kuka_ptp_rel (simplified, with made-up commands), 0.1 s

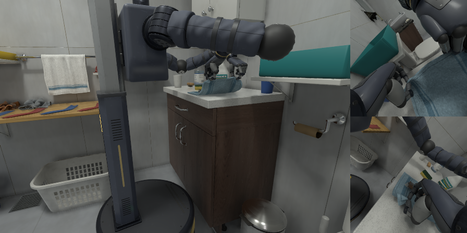R joints 69 49 -69 129 90 -63 -12, 372 -58 939, 1 6 -100, 5 100 6, 0, tips 18 39 106, 19 54 107, 6 45 63, -10 43 56, -22 42 51. L joints 67 12 -57 79 86 -77 -37, 540 -69 935, 0 -9 -100, 5 100 -9, 0, tips 18 -40 106, 19 -55 108, 6 -45 62, -10 -43 56, -22 -42 51. Torso joints 638. Base. Camera -173 -810 1000, 40 88 -26, 91 -42 -3

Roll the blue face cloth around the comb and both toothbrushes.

R: PTP_REL {A1 -2.27, A2 2.27, A3 0.22, A4 0.24, A5 0.44, A6 2.27, A7 -3.12}
L: PTP_REL {A1 0.07, A2 -1.23, A3 -1.17, A4 -0.94, A5 -1.27, A6 0.17, A7 0.42}
L: GRIP(0.2)
